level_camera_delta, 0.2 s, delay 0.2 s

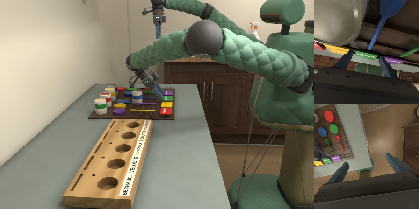R 6 135 1604, 0 100 0, 7 0 100, 110. L 19 390 1236, 62 79 -4, 7 0 100, 78. Base. Camera 429, 0 34 94, 100 1 0

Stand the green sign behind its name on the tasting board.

R500500500500500500500 L507509499500500500500 B500500500
